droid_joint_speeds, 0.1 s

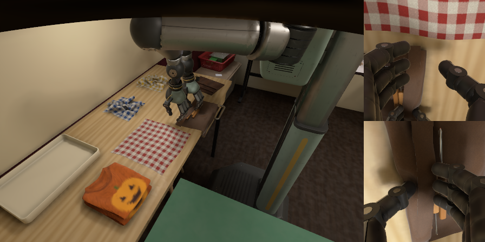R joints 87 7 -116 92 -65 9 -4, 410 -4 809, -22 0 -98, -97 3 22, 20, tips 0 -19 145, 23 18 146, 0 18 146, -23 18 146. L joints 98 32 -123 115 -61 -6 -13, 440 160 850, 2 0 -100, 100 -4 2, 35, tips 0 27 145, 23 -26 146, 0 -26 147, -23 -26 146. Torso joints 759. Base. Camera 92 842 1446, 32 -70 -64, -91 -42 1

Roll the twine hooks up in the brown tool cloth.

[0.00, 0.00, 0.00, 0.00, 0.00, 0.00, 0.00, 0.90, 0.000, 0.044, -0.020, 0.000, -0.036, -0.011, 0.000, -0.036, -0.011, 0.000, -0.036, -0.011, 0.00, 0.00, 0.00, 0.00, 0.00, 0.00, 0.00, 0.72, 0.000, 0.000, 0.000, 0.000, 0.000, 0.000, 0.000, 0.000, 0.000, 0.000, 0.000, 0.000, 0.000, 0.000, 0.000, 0.00]
